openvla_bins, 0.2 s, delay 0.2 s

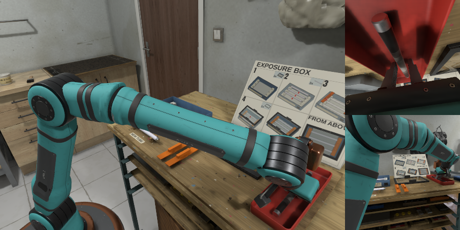R 332 206 576, 50 52 69, -64 -31 70, 26. Base. Camera 498, -6 -89 -46

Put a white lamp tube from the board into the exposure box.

127 118 122 128 131 130 59 128 128 128
